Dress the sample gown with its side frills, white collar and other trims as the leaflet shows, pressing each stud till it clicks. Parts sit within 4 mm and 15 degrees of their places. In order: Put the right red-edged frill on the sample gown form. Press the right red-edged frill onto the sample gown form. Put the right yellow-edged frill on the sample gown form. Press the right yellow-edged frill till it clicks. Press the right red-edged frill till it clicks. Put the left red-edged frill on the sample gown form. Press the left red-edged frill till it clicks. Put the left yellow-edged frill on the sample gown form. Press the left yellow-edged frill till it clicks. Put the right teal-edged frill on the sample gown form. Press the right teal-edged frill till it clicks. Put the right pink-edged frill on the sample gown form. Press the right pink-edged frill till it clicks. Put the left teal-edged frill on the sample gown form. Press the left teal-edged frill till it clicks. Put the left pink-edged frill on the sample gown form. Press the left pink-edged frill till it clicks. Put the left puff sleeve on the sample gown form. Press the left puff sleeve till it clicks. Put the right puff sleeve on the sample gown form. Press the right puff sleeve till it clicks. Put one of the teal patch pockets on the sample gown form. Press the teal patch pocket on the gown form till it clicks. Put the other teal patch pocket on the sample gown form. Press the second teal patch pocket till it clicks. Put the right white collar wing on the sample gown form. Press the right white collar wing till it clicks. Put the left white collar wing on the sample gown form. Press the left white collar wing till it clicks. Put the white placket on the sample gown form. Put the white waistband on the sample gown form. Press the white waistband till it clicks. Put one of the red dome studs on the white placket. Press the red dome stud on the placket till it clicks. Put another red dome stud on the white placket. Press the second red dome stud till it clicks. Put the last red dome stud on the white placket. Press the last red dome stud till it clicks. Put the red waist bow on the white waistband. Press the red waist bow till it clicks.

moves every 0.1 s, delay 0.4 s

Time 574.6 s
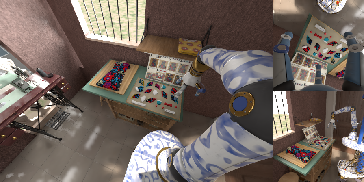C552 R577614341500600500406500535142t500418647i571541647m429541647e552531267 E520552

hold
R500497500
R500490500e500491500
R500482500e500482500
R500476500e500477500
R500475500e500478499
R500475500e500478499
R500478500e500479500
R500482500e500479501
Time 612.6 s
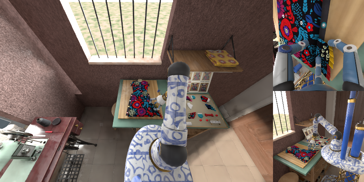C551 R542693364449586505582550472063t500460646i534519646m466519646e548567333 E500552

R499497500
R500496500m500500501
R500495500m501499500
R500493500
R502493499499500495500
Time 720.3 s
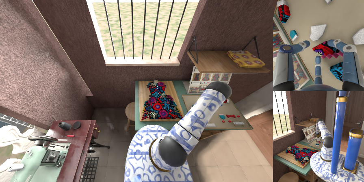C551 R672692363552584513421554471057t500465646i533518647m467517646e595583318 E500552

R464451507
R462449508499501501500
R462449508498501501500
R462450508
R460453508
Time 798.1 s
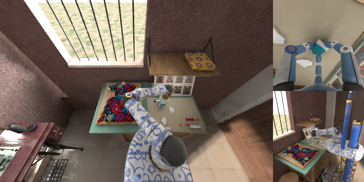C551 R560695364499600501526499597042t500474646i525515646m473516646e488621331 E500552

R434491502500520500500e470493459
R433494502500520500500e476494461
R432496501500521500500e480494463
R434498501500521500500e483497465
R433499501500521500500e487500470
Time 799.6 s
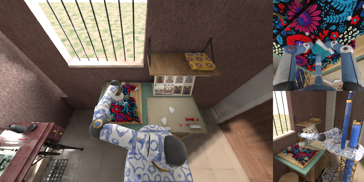C551 R460686366503600500596498528042t500474646i525515646m473516646e456613286 E500552

hold
hold
hold
hold
R500503500501500502500
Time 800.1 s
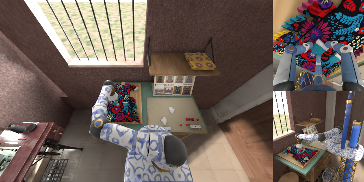C551 R450687366502600499598498521042t500474646i525515646m473516646e457614286 E500552

R500506499501501503500
R500506499501501502500t500501500i496499499
R500504500
R500502500
hold
hold
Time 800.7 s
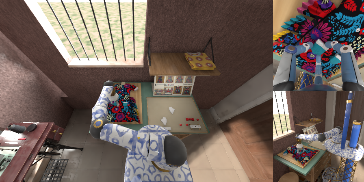C551 R450688366499600500598501520042t500474646i525515646m473516646e456614286 E500552

R500502500i498499500m502499500
R500503500t500501500i500500501m501500500
Rt500499500i501501500m499500500
R500498499t500498500i501501500m498501500
R501492499t500497500i502501499m498501500
R500487501t500497500i503501500m497502500
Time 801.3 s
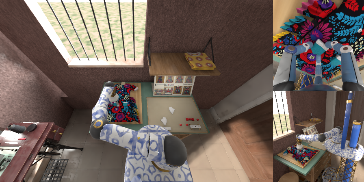C551 R450689366499600501598501520043t500473647i525516647m473516646e456615286 E500552

R495489507t500495500m498501500e501498507
R490493513m499500500e503501513
R488496515i501500500m501499500e505501516
R490497512e504500514
R494501507e503502508
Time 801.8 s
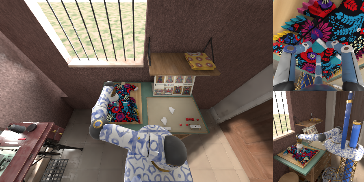C551 R450687366499600501598501520048t500470647i527517647m470517647e456613285 E500552

R497504503m501500500e501502505
R500505501
R500505501
R500506500
R500508500
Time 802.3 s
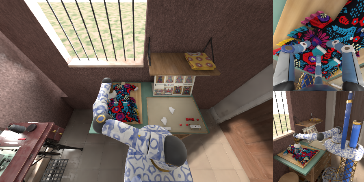C551 R445685372499600501598501520052t500466647i529517647m470517647e458614292 E500552

R500511500
R500515501
R500514501
R499512501m499501504
Rm498502505
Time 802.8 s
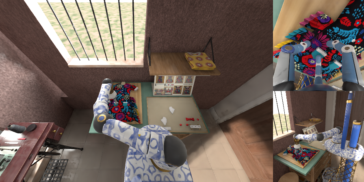C551 R445688372499600501598501520051t500466647i529517647m471517646e458614293 E500552

hold
R498510501t500498500i502501500m495504506
R499504501501500501500m494505507e499506496
R500498500m493505507e498501497
R501494500m492506505e498496494
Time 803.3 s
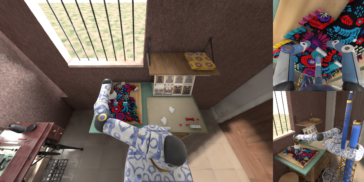C551 R445689373501600499598500520050t500466647i529517647m472515643e458615294 E500552

R504492499
R513490497501498501500m496503501
R525491494500496501500m502499498
R541493490500494500500m503497497e495495487
R553495487499493500500m503498497
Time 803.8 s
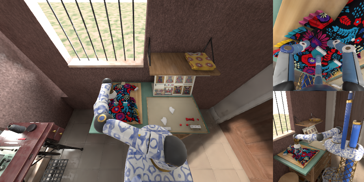C551 R445687372500600500598500520057t500464647i531518647m467519650e459615293 E500552

R558495486499493499500e498494493
R561496485499492499500e499496496
R561497485498492498500e500499500
R561498485498491498500e502496506
R562499485498491499500e503497510
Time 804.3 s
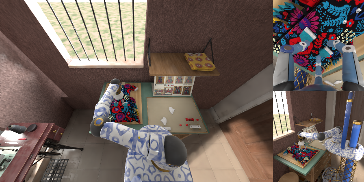C551 R464684368499600500596501529056t500464647i531518647m469518647e457612288 E500552

R561500484498491499500e505499515
R561500485498491499500e506502519
R561500485498491499500e509502524
R558500486498491499500e509502524
R551501487499492499500e510502524
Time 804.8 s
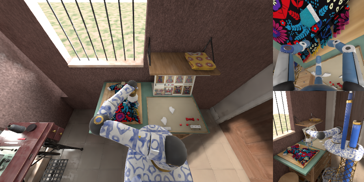C551 R496682359499600498590501543056t500464647i531518647m469518647e457609289 E500552

R537500490499494499500e509502519
R525500494
R512501497499499499500
hold
hold
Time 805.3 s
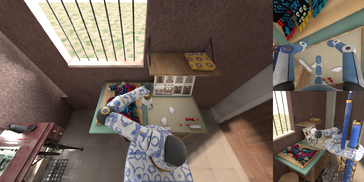C551 R524683352501600497583501556056t500464647i531518647m469518647e462610300 E500552

hold
hold
B500504500
B500512500
B500522499
B500530499
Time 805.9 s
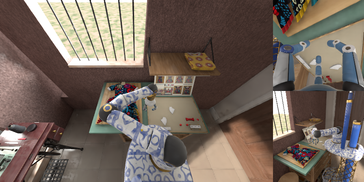C551 R529683350501600496582501558056t500464647i531518647m469518647e464610304 E500552

B500536499
B500541499
B500546499
B500548499
B500548499
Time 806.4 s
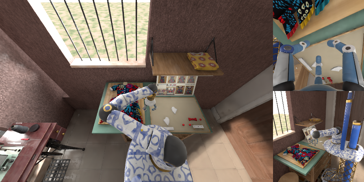C551 R529683350501600496582501558056t500464647i531518647m469518647e464610304 E500552

B500546499
B500542499
B500536500
B500529500
B500521499
